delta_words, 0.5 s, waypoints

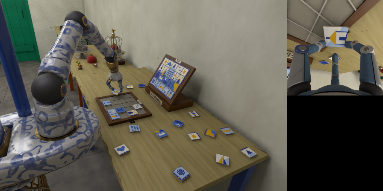R -151 562 1163, 12 95 27, -60 -15 79, 45, tips 0 -35 147, 29 20 146, -19 11 143. Base. Camera 626, 2 47 88, 100 -4 0

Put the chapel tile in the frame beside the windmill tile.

R right 45 up 9 near 103 tipaway 4 ccw 31 close 14t500510498i493488497m500499500 B500500500
